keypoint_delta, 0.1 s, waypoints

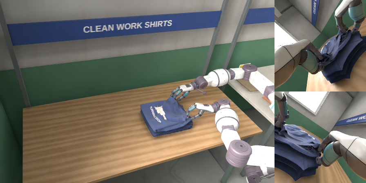R 400 1172 1408, -55 82 -20, -77 -58 -26, 25, tips 21 35 153, 30 80 154, 6 81 154. L 480 1162 1200, -56 81 -19, 83 54 -12, 19, tips 22 -41 152, 30 -81 154, 6 -80 154. Base. Camera 1262, 5 62 78, 100 -8 0

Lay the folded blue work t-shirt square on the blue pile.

R518495507498497500517514506t501509498i500494499m500497500 L519497507513506502503504504t500500500i500500500m500500500 B500500500
